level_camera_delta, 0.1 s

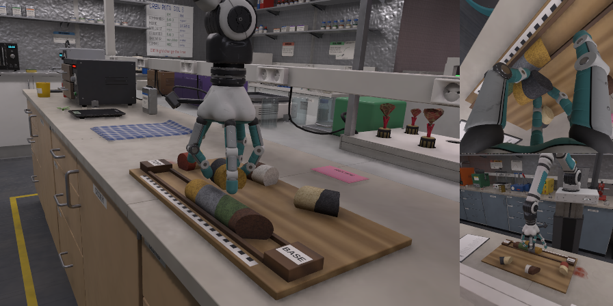R -1 191 628, 0 100 0, 90 0 43, 44, tips 0 -31 146, 90 -29 145, 16 25 145, -16 26 145, -89 -29 145. Camera 275, 1 25 97, 100 -4 0

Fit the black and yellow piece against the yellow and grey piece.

R462499536500493501485t500523488i499500500m496481492r505481492l501500500
